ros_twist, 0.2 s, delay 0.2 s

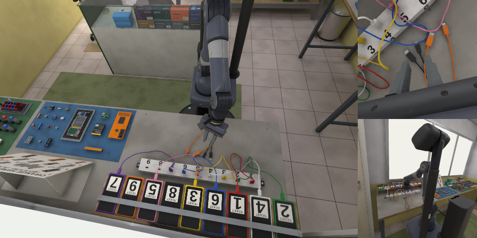R 501 26 114, 31 -15 -94, -44 -90 0, 26. Base. Camera 890 9 908, -52 -14 -84, -14 99 -8

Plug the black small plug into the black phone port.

twist: {linear: {x: 0.043, y: -0.021, z: -0.173}, angular: {x: 0.00, y: 0.00, z: 0.08}}
gripper: {position: 0.017}
cmd_vel: {linear: {x: 0.000, y: 0.000}, angular: {z: 0.00}}
